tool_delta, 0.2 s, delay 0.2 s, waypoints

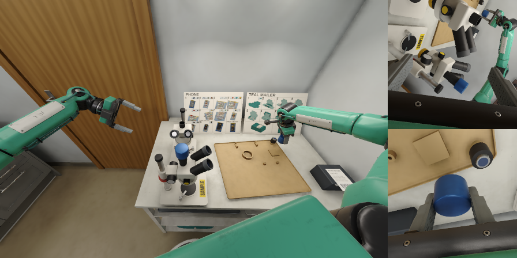R 547 577 536, 33 94 -5, 12 1 99, 46. L -270 364 451, 86 50 -3, 50 -83 25, 110. Base. Camera 691, 0 68 73, 100 0 0

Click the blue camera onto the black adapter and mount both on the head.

R500542490494498485489 L500500500500500500500 B500500500
